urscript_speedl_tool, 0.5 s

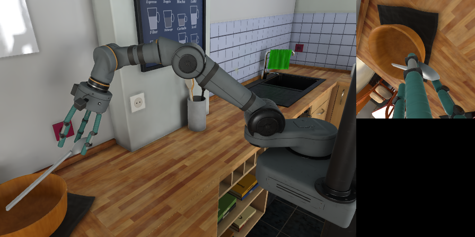R -347 388 671, -47 86 -19, 67 48 57, 65. Base. Camera 686, -2 42 91, 100 4 0

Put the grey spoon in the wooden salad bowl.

speedl(in_tool([-0.009, -0.011, 0.045, 0.05, 0.02, 0.11]), a=5)
rq_move(137)
set_base([0.000, 0.000, 0.000])
